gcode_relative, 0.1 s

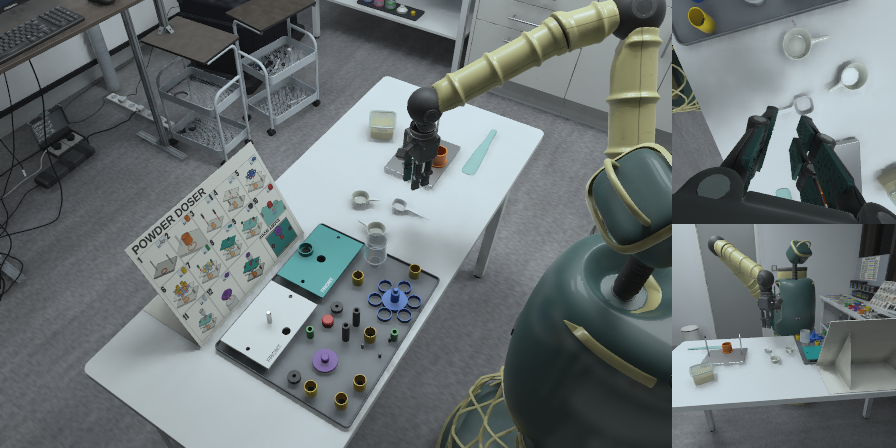R 584 -220 153, 1 -1 -100, 87 -49 1, 27. Base. Camera 160 798 1185, 37 -55 -75, -84 -55 -1

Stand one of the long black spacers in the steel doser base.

G91 G1 X-3.5 Y23.7 Z-2.0
